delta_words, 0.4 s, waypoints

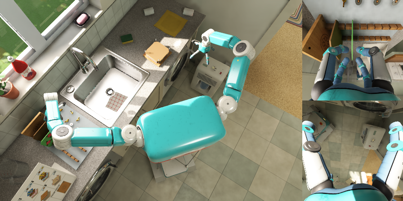R 347 1316 867, 0 100 0, 93 0 36, 126, tips 0 -93 110, 91 0 111, 0 92 111, -92 0 111. L -650 1242 329, -27 87 -41, 92 36 13, 29, tips 0 21 123, 21 0 123, 0 -21 123, -21 0 123. Base. Camera 1438, -2 93 35, 100 3 0

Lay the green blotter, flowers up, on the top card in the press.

R right 0t500500500i502500499m500501500r499500499 L left 17 down 51 near 22 tipaway 0 open 1t500500501i500500500m500500500r499500499 B500500500
